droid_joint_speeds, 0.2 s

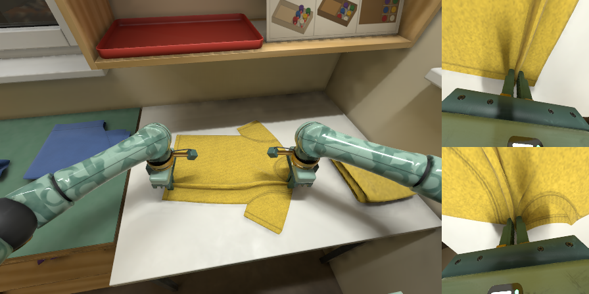R joints 54 53 -65 105 93 -101 -1, 447 -283 774, 0 0 -100, 98 -17 1, 7. L joints 63 22 -71 86 93 -111 -5, 499 102 774, 0 0 -100, -99 16 0, 7. Torso joints 285. Base. Head -9 49. Camera 164 -12 1317, 65 -10 -75, -15 -99 0

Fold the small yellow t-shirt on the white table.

[0.00, 0.01, 0.00, 0.01, -0.02, 0.01, 0.00, 0.96, 0.00, 0.00, 0.01, -0.02, 0.01, 0.01, -0.02, 0.95, 0.000, 0.000, 0.000, 0.00, 0.00, 0.00]
